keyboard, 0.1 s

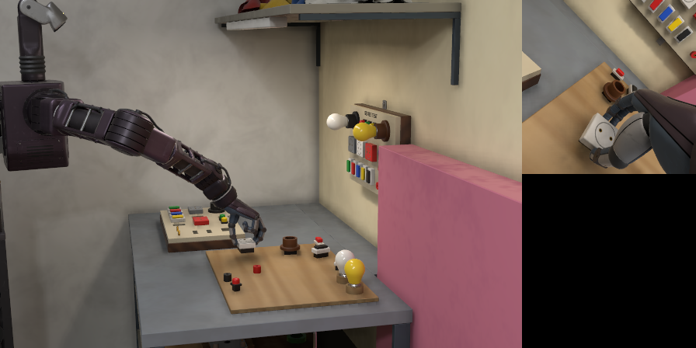R -46 508 1818, 0 100 0, 97 0 23, 38, tips 13 13 104, 20 63 105, 5 63 105, -8 34 53, -17 33 47. Base. Camera 564, 0 18 98, 100 2 0

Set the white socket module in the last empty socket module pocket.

> a5 r15 w11 e1 x15 little -1 0 -2
